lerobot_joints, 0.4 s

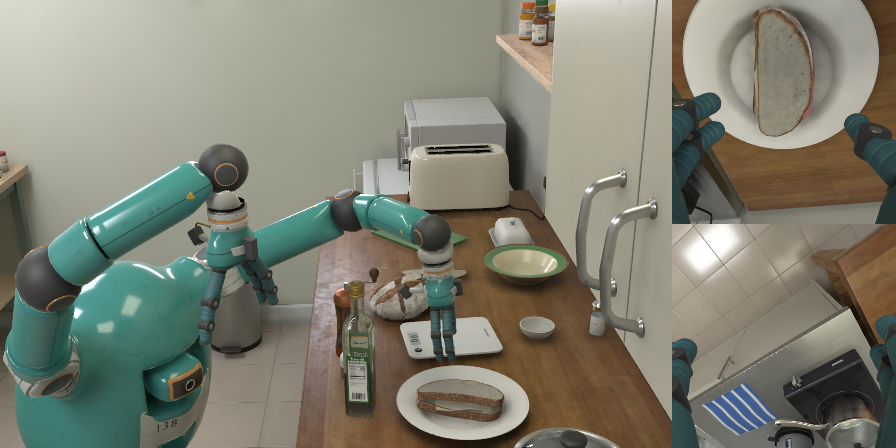R joints 159 55 -98 66 133 -114 -42, 451 -141 1302, 0 0 -100, 0 100 0, 126, tips 0 -75 146, 12 74 147, -12 74 147. L joints 121 75 -87 80 -78 90 139, 585 329 1058, 14 4 -99, -32 95 -1, 90, tips 0 54 145, 12 -53 147, -12 -53 146. Torso joints 430. Base. Camera 1199 -972 1867, -52 77 -36, 84 54 -4
{"right_j1.pos": 158.8, "right_j2.pos": 54.8, "right_j3.pos": -97.7, "right_j4.pos": 66.0, "right_j5.pos": 132.8, "right_j6.pos": -114.3, "right_j7.pos": -42.1, "right_grip.pos": 100, "right_thumb_x.pos": 0.0, "right_thumb_y.pos": -74.9, "right_thumb_z.pos": 145.6, "right_index_x.pos": 11.5, "right_index_y.pos": 73.6, "right_index_z.pos": 146.7, "right_middle_x.pos": -11.5, "right_middle_y.pos": 73.6, "right_middle_z.pos": 146.7, "left_j1.pos": 121.0, "left_j2.pos": 74.9, "left_j3.pos": -86.6, "left_j4.pos": 79.9, "left_j5.pos": -77.9, "left_j6.pos": 90.5, "left_j7.pos": 139.5, "left_grip.pos": 72, "left_thumb_x.pos": 0.0, "left_thumb_y.pos": 54.3, "left_thumb_z.pos": 145.3, "left_index_x.pos": 11.5, "left_index_y.pos": -53.4, "left_index_z.pos": 146.7, "left_middle_x.pos": -11.5, "left_middle_y.pos": -52.9, "left_middle_z.pos": 146.4, "t1.pos": 429.7, "forward.pos": 0.0, "left.pos": 0.0, "turn_left.pos": 0.0}

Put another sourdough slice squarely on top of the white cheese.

{"done": true}
